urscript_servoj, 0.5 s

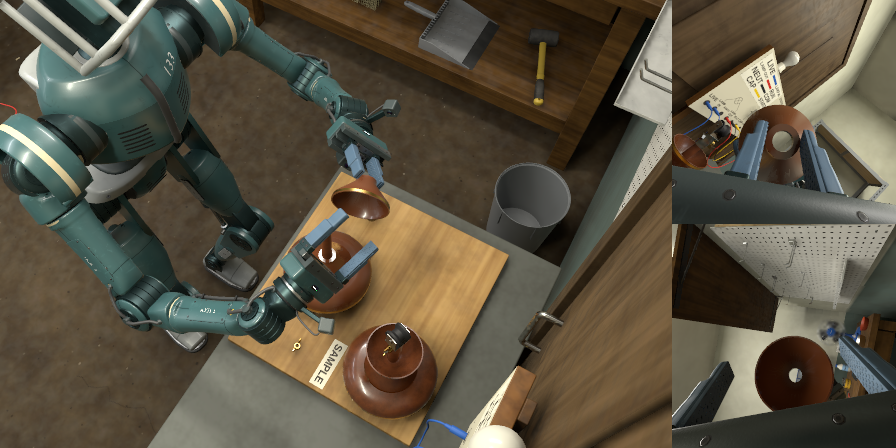R joints 45 9 -15 83 -71 53 12, 585 -19 341, 26 91 32, 37 22 -90, 110. L joints 30 26 -21 115 -111 18 22, 542 82 345, 64 -66 38, -71 -32 63, 34. Torso joints 406. Camera 856 -452 1365, -27 37 -89, 82 57 0
servoj([0.7897, 0.1577, -0.2559, 1.4475, -1.2377, 0.9310, 0.2107]) # right
rq_move(0) # right
servoj([0.5275, 0.4497, -0.3648, 2.0028, -1.9409, 0.3132, 0.3837]) # left
rq_move(176) # left
set_torso([0.406])

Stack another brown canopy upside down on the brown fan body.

servoj([0.7676, 0.1415, -0.3031, 1.5067, -1.2865, 0.8673, 0.2528]) # right
servoj([0.5266, 0.4480, -0.3639, 2.0029, -1.9432, 0.3136, 0.3848]) # left
rq_move(195) # left
